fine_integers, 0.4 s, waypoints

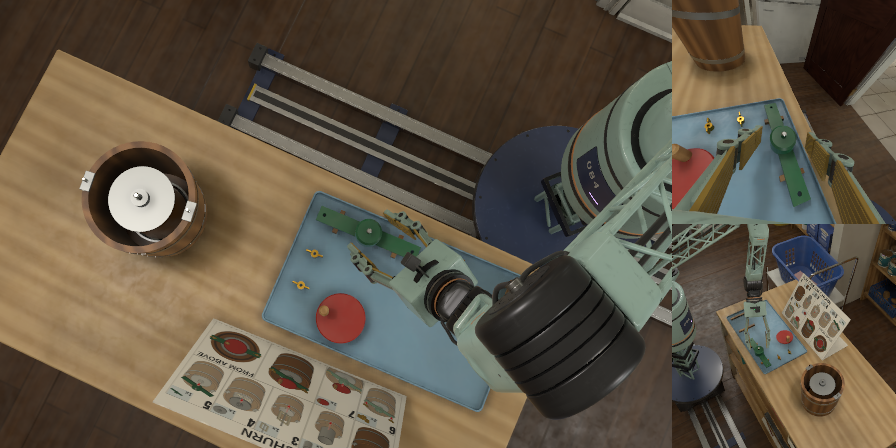R 588 -62 73, 23 -63 -75, -93 -36 1, 85. Base. Camera 738 71 1506, -6 -13 -99, -93 37 1
58784,-6180,7342,21468,-14724,8117,8537,0,0,0

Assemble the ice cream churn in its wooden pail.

59400,-7476,5692,21504,-14715,8168,8537,-18,17,12
